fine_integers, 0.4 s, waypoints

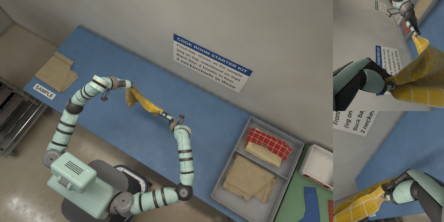R 567 -140 420, 5 100 4, 45 2 -89, 0, tips 13 41 103, 19 44 106, 3 37 104. L 583 55 562, 47 17 -86, -47 88 -8, 0, tips 13 -37 104, 19 -41 105, 4 -35 103. Base. Camera 203 -425 1707, 28 19 -94, 51 -86 -2
56743,-13999,42045,-15062,-3221,-4141,0,1301,4118,10283,1903,4367,10599,346,3661,10385,58284,5534,56225,-6688,25294,652,0,1288,-3697,10423,1888,-4074,10510,388,-3452,10286,0,0,0

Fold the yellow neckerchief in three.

57231,-13249,41245,-14579,-3304,-4381,0,1796,6970,8424,1409,1729,9083,475,2757,9775,58142,4986,57625,-3977,24361,1105,0,1834,-7085,8278,1431,-1699,9049,530,-2598,9729,-11,64,1
